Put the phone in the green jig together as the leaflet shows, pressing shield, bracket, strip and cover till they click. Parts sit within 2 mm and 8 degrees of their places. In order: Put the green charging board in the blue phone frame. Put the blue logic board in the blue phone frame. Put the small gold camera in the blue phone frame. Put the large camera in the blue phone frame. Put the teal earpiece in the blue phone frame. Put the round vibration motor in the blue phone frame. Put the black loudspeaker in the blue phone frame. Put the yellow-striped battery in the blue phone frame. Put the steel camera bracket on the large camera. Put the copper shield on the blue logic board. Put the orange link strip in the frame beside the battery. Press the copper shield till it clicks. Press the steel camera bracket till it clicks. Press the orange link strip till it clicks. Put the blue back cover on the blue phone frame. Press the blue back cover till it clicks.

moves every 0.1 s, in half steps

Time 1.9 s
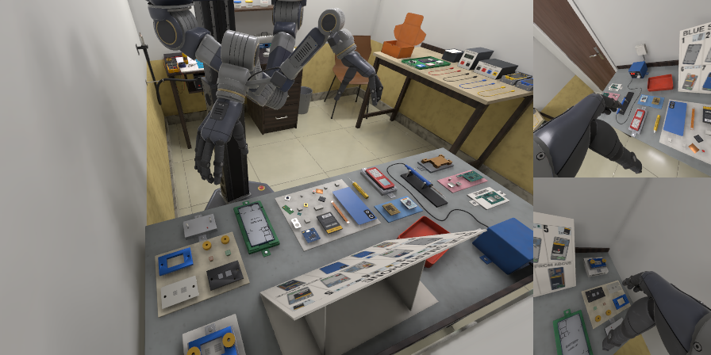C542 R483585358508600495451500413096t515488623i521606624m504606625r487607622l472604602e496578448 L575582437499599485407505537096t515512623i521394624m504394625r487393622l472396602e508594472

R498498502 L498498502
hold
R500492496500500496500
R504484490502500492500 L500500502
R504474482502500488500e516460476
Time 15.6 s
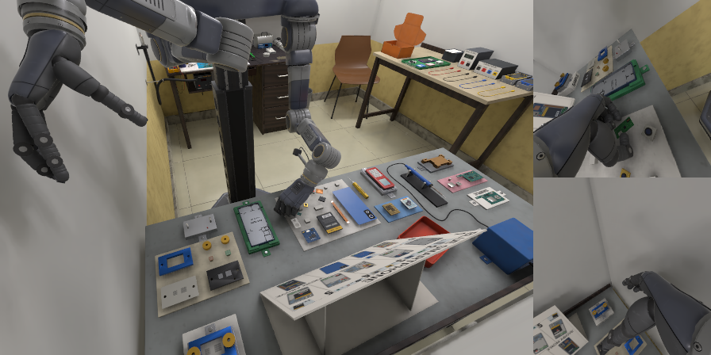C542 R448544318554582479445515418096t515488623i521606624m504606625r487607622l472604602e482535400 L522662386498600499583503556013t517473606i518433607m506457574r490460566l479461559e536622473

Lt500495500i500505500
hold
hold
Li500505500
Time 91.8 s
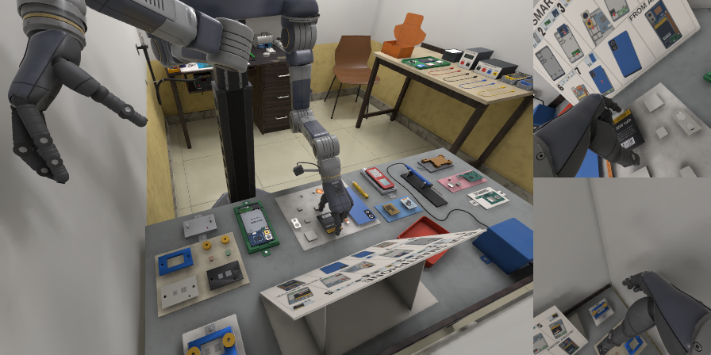C542 R448544318554582479445515418096t515488623i521606624m504606625r487607622l472604602e482535400 L554655371500600500464500593059t515503625i515403625m506457574r490460566l479461560e539621472

L500510502
hold
hold
Lt500497500i500504500
Lt500496500i500505500
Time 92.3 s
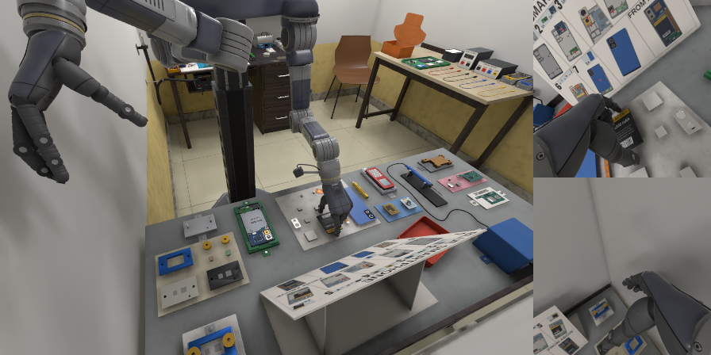C542 R448544318554582479445515418096t515488623i521606624m504606625r487607622l472604602e482535400 L554656371500600500464500593058t515503625i515404625m506457574r490460566l479461560e539622472

hold
Lt500497500i500504498
Lt500497499i500505496
Lt500497499i500506493
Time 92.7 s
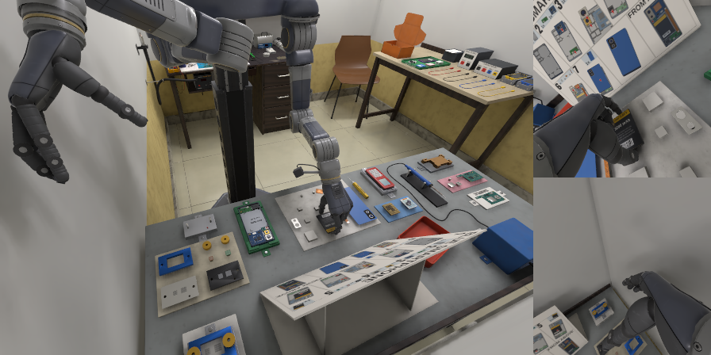C542 R448544318554582479445515418096t515488623i521606624m504606625r487607622l472604602e482535400 L554656371500600500464500593050t515498625i515411624m506457574r490460566l479461560e539622472

Lt500497498i500504495
Lt500495501i500504502
Lt500491502i500507505m500500497r500500497l500499498
Lt500488502i501511504l501500497
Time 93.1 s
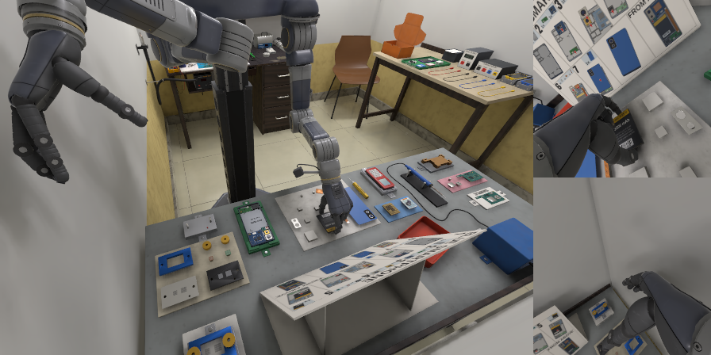C542 R448544318554582479445515418096t515488623i521606624m504606625r487607622l472604602e482535400 L554656371500600500464500593048t515497625i515412623m506457573r490460564l478461559e539622472

L500498502t500489501m500500497r500500497l501499497
L500494502t500488500i501512497m500500497r500500497l501499497
L500488502t501488500m500500497r500500497
L500484502m500500497l500500498
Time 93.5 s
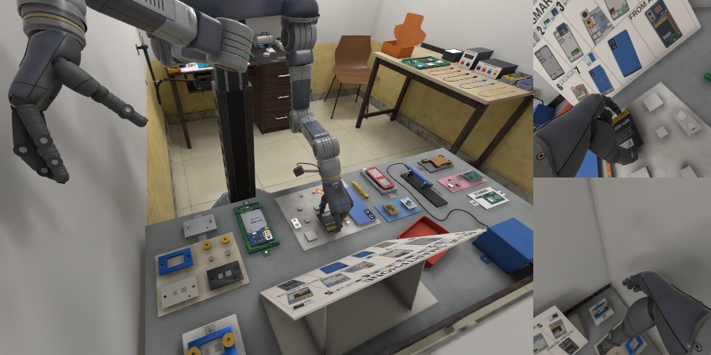C542 R448544318554582479445515418096t515488623i521606624m504606625r487607622l472604602e482535400 L554655371500600500464500593048t515497625i515413622m506456569r490460561l479460555e539621472

L500484502m500500497r500500497l500500498
L500488502
Lm500500497r500499497l500499498
hold
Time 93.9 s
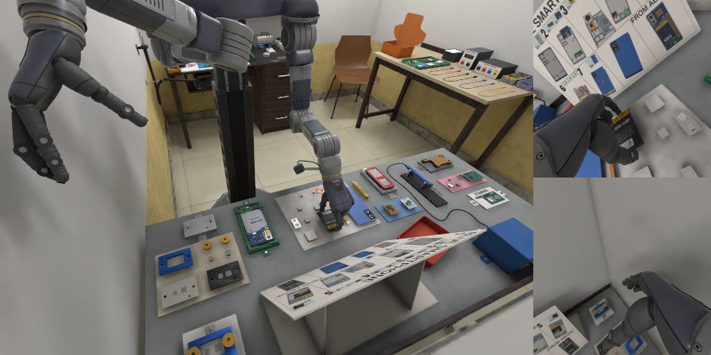C542 R448544318554582479445515418096t515488623i521606624m504606625r487607622l472604602e482535400 L554653371500600500464500593048t515497625i515413622m506456565r490459558l479459553e539621472

hold
L494488502492500496500t499488500m500499498r499499499l500499498
L486478504482500496500
L466472508474500496500
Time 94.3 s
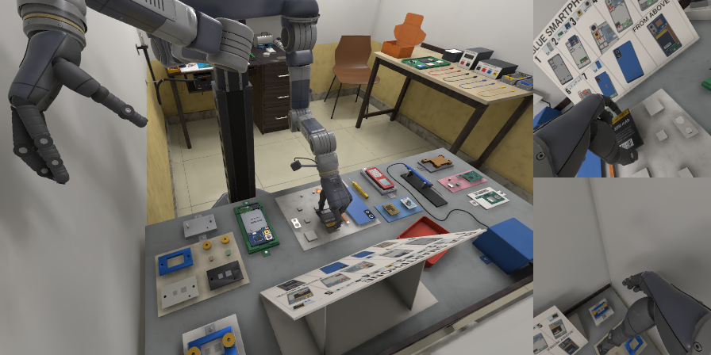C542 R448544318554582479445515418096t515488623i521606624m504606625r487607622l472604602e482535400 L552650371502600491464510593048t514497624i515413621m506455563r490458557l478458551e538622475

L448472509468500496500m500499499r500499499
L428476509466500500500
L412482509468502502500
L404488509474502506500
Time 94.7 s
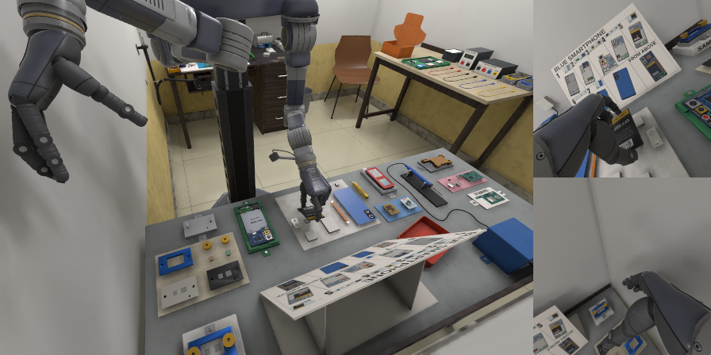C542 R448544318554582479445515418096t515488623i521606624m504606625r487607622l472604602e482535400 L535645372502594467465532588048t514497624i515413621m506455563r490457556l478458551e533624487

L402492507484504508500
L402496505496504508500
L402502503506502508500
L404508501518500504500
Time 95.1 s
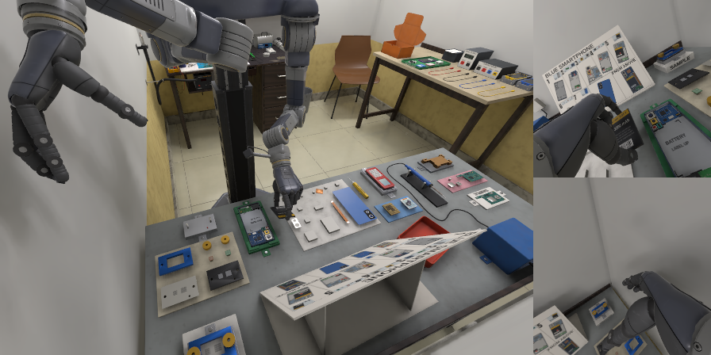C542 R448544318554582479445515418096t515488623i521606624m504606625r487607622l472604602e482535400 L513645372496594466464531588048t514497624i515413621m506455563r490457556l478458551e533624487

L406512501530500500500
L416516499534500496500
L432520499534500492500
L454524500530500490500t502488500r500499500
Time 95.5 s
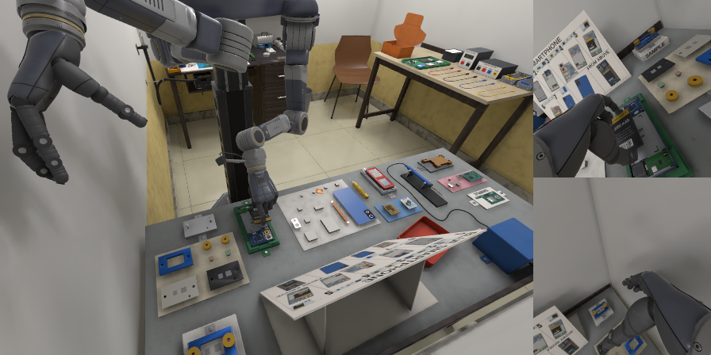C542 R448544318554582479445515418096t515488623i521606624m504606625r487607622l472604602e482535400 L496650373500600490465509593048t514497624i515413621m506455563r490457556l478458551e531621467

L472524500524500490500
L488518500516500494500
L496512502508500496500
hold
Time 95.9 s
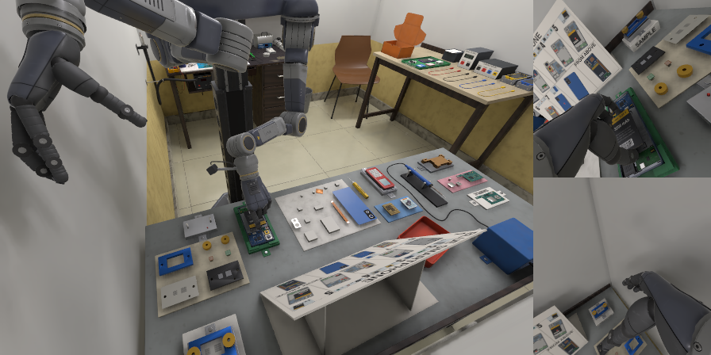C542 R448544318554582479445515418096t515488623i521606624m504606625r487607622l472604602e482535400 L494654373505600501465501593049t515497624i515413621m506455563r490457556l478458551e528618459

L502500502
hold
hold
L502500504500502500500t499489500i501509499
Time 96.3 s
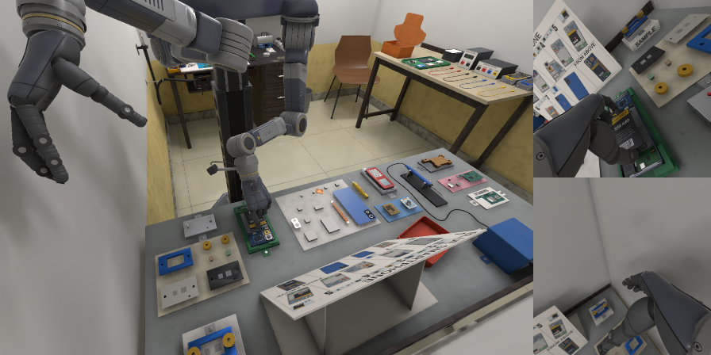C542 R448544318554582479445515418096t515488623i521606624m504606625r487607622l472604602e482535400 L494654373505600501465501594049t516497624i515413621m506455563r490457556l478458551e528618459

L502502504502502500500t499491501i501508500
Lt499492501i500507500
L500500502t500495500i500505500m500500501l500500501
Lt501498500i500502500m500500501l500500501
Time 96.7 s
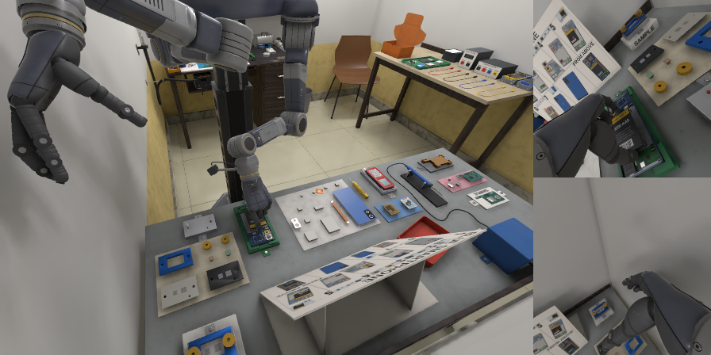C542 R448544318554582479445515418096t515488623i521606624m504606625r487607622l472604602e482535400 L494654373505600502465500594049t514498624i515413621m506455563r490457556l478458551e529618459

Lt501500500i500499501m500500499l500500499
Lt500502500i500498503m500500499l500500499
Lt500503500i500497504
Lt500504500i500496503
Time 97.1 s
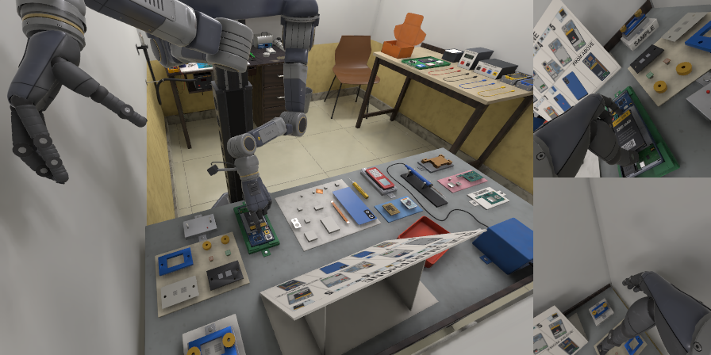C542 R448544318554582479445515418096t515488623i521606624m504606625r487607622l472604602e482535400 L494654373505600502465500594053t515500624i515410625m506455562r490457556l478458550e529618460

Lt500503500i500495501m500501505r500502503l500500501
Lt500501500i500495500m500501506r500501503l501502505
Lr500502506l501503505
L502494502m500500506r500501503l501502506
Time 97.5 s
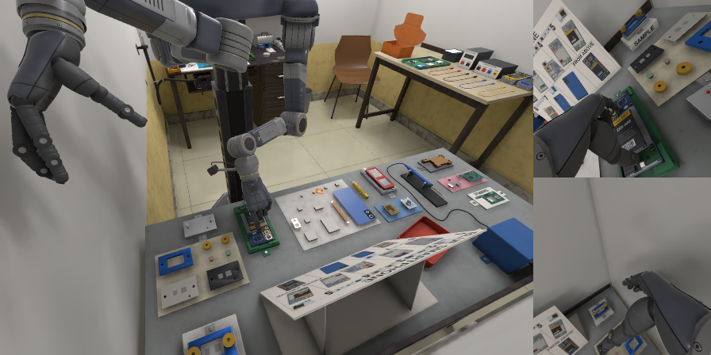C542 R448544318554582479445515418096t515488623i521606624m504606625r487607622l472604602e482535400 L494654373505600502465500594057t515502624i515404625m506456568r490459561l478461555e529618460

L500486502i501500500m500500506
L500484502m500501505r500502503l500500503
L500488504i500501500
L502492502r500501503l500500502
